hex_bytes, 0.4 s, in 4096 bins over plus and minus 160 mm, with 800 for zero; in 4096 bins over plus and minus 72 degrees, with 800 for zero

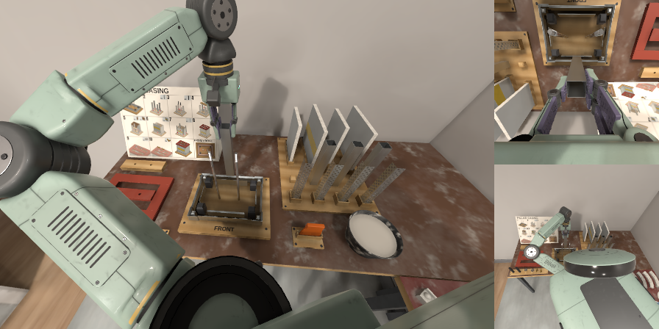R -60 278 393, 1 100 0, -100 1 8, 27. Base. Head -17 47. Camera 529, 0 73 68, 100 0 0

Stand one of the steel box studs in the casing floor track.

A94B817FC800800800E08800800800800800
